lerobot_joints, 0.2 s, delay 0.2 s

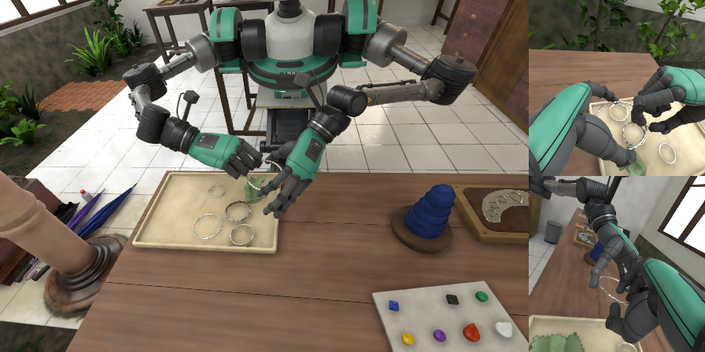R joints 90 49 -72 88 132 -56 -44, 563 -68 145, -11 48 -87, 33 84 43, 6, tips 17 32 107, 18 62 107, 6 43 70, -10 41 62, -21 40 57. L joints 89 42 -73 104 71 -48 82, 576 -32 140, -11 -75 -65, -99 3 14, 96, tips 15 -2 125, 21 -95 126, 4 -131 118, -16 -134 108, -31 -105 102. Torso joints 162. Base. Camera 951 39 515, -70 -14 -70, -11 99 -9
{"right_j1.pos": 90.0, "right_j2.pos": 49.5, "right_j3.pos": -72.1, "right_j4.pos": 88.1, "right_j5.pos": 132.5, "right_j6.pos": -55.6, "right_j7.pos": -43.7, "right_grip.pos": 6, "right_thumb_x.pos": 17.3, "right_thumb_y.pos": 31.7, "right_thumb_z.pos": 107.1, "right_index_x.pos": 18.1, "right_index_y.pos": 62.2, "right_index_z.pos": 107.4, "right_middle_x.pos": 6.4, "right_middle_y.pos": 43.2, "right_middle_z.pos": 70.0, "right_ring_x.pos": -10.0, "right_ring_y.pos": 41.1, "right_ring_z.pos": 61.8, "right_little_x.pos": -21.5, "right_little_y.pos": 39.6, "right_little_z.pos": 56.6, "left_j1.pos": 88.7, "left_j2.pos": 41.6, "left_j3.pos": -72.6, "left_j4.pos": 104.4, "left_j5.pos": 70.6, "left_j6.pos": -47.9, "left_j7.pos": 82.4, "left_grip.pos": 100, "left_thumb_x.pos": 14.7, "left_thumb_y.pos": -1.8, "left_thumb_z.pos": 124.8, "left_index_x.pos": 21.4, "left_index_y.pos": -95.2, "left_index_z.pos": 125.7, "left_middle_x.pos": 3.7, "left_middle_y.pos": -131.1, "left_middle_z.pos": 118.1, "left_ring_x.pos": -15.8, "left_ring_y.pos": -133.9, "left_ring_z.pos": 108.0, "left_little_x.pos": -30.7, "left_little_y.pos": -104.8, "left_little_z.pos": 102.0, "t1.pos": 162.0, "forward.pos": 0.0, "left.pos": 0.0, "turn_left.pos": 0.0}

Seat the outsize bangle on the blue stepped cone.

{"right_j1.pos": 91.1, "right_j2.pos": 50.5, "right_j3.pos": -70.8, "right_j4.pos": 87.2, "right_j5.pos": 133.1, "right_j6.pos": -58.2, "right_j7.pos": -43.4, "right_grip.pos": 6, "right_thumb_x.pos": 17.3, "right_thumb_y.pos": 31.9, "right_thumb_z.pos": 106.9, "right_index_x.pos": 18.1, "right_index_y.pos": 62.3, "right_index_z.pos": 107.4, "right_middle_x.pos": 6.4, "right_middle_y.pos": 43.1, "right_middle_z.pos": 73.7, "right_ring_x.pos": -10.0, "right_ring_y.pos": 40.5, "right_ring_z.pos": 65.6, "right_little_x.pos": -21.5, "right_little_y.pos": 39.6, "right_little_z.pos": 58.6, "left_j1.pos": 87.8, "left_j2.pos": 46.8, "left_j3.pos": -70.5, "left_j4.pos": 105.4, "left_j5.pos": 75.8, "left_j6.pos": -47.7, "left_j7.pos": 76.7, "left_grip.pos": 85, "left_thumb_x.pos": 16.3, "left_thumb_y.pos": -9.7, "left_thumb_z.pos": 125.2, "left_index_x.pos": 21.0, "left_index_y.pos": -87.7, "left_index_z.pos": 126.7, "left_middle_x.pos": 3.7, "left_middle_y.pos": -131.3, "left_middle_z.pos": 118.0, "left_ring_x.pos": -15.9, "left_ring_y.pos": -133.9, "left_ring_z.pos": 108.0, "left_little_x.pos": -31.5, "left_little_y.pos": -107.6, "left_little_z.pos": 99.8, "t1.pos": 162.0, "forward.pos": 0.0, "left.pos": 0.0, "turn_left.pos": 0.0}
